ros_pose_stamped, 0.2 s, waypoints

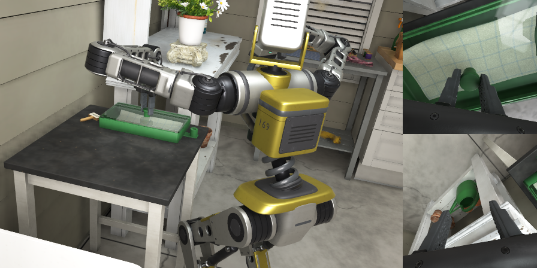R 333 -157 223, 29 8 -95, -29 96 0, 60. L 425 227 67, 0 0 -100, -95 -32 1, 29. Base. Camera -826 746 609, 78 -47 -41, -47 -87 12
right_pose: {position: {x: 0.3327, y: -0.1571, z: 0.2229}, orientation: {x: -0.145, y: 0.978, z: 0.021, w: 0.149}}
right_gripper: {position: 0.0601}
left_pose: {position: {x: 0.4254, y: 0.2274, z: 0.0675}, orientation: {x: 0.813, y: -0.583, z: -0.001, w: 0.003}}
left_gripper: {position: 0.0287}
base: {forward: 0.0000, left: 0.0000, turn_left: 0.000}

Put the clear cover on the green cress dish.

left_pose: {position: {x: 0.4255, y: 0.2274, z: 0.0665}, orientation: {x: 0.813, y: -0.583, z: -0.001, w: 0.003}}
left_gripper: {position: 0.0437}
